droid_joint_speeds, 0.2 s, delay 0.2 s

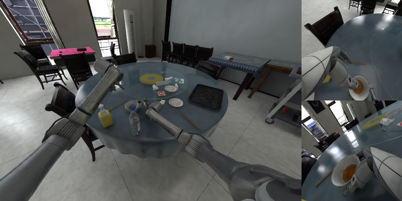R joints 39 18 -35 78 32 -32 82, 803 -11 47, 20 87 -44, 96 -25 -8, 99, tips 9 -7 134, 25 112 135, 7 105 136, -11 102 131. L joints 64 18 -29 78 27 -101 116, 819 81 227, 28 -55 -79, -46 -80 39, 42, tips 12 -11 134, 16 -91 135, 7 -47 81, -11 -43 71. Torso joints 638. Camera 142 -18 601, 78 -17 -60, -21 -98 0

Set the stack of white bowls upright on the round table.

[0.00, 0.00, 0.00, 0.00, 0.00, 0.00, 0.00, 0.12, 0.000, 0.000, 0.000, 0.001, 0.004, -0.008, 0.000, 0.000, 0.000, 0.000, 0.011, 0.000, 0.00, 0.00, 0.00, -0.01, 0.00, 0.00, 0.00, 0.58, 0.000, 0.000, 0.000, 0.000, 0.000, 0.000, 0.000, 0.000, 0.000, 0.000, 0.000, 0.000, 0.000]
